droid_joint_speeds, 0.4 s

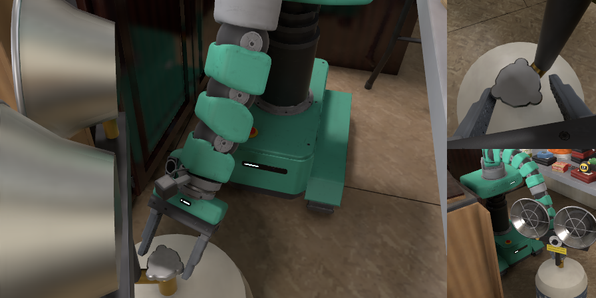R joints 33 25 -26 17 -99 5 -54, 761 -83 462, 61 -23 -76, -19 -97 13, 70. Torso joints 97. Camera 1084 93 1067, -69 -18 -71, -26 97 1

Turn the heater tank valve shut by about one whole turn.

[0.19, 0.00, -0.10, -0.02, -0.11, -0.03, 0.00, 0.60, 0.000]
